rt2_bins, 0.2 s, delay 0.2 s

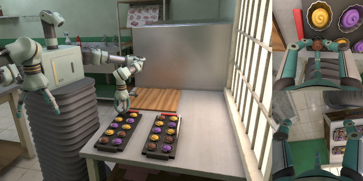R 331 -321 279, 0 0 -100, 37 93 0, 142, tips 0 -82 147, 71 41 147, -71 41 147. L 352 183 44, 0 0 -100, 76 -65 0, 32, tips 0 23 147, 21 -12 147, -22 -13 146. Base. Camera 1075 -744 623, -52 78 -35, 84 54 -5

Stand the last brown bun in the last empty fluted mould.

0 128 128 128 128 128 128 0 128 128 128 128 128 128 128 128 128 128 128 128 128 128 128 178 128 130 128 131 127 128 127 127 128 128 128 128
